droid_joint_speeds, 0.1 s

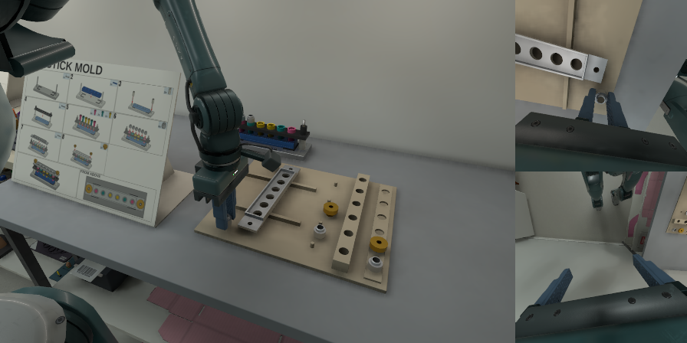R joints -39 137 81 112 -46 100 -110, 317 -153 492, 0 0 -100, 0 100 0, 110. L joints 34 101 -97 133 -136 41 34, 149 397 37, 0 0 -100, -33 -94 0, 21. Torso joints 493. Base. Camera 246 -42 425, -7 84 -54, 100 8 0

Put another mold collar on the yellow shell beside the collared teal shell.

[0.00, 0.00, 0.00, 0.00, 0.00, 0.00, 0.00, 0.00, -0.10, 0.38, 0.29, -0.27, 0.87, -0.30, -0.96, 0.91, 0.000, 0.000, 0.000, 0.00]
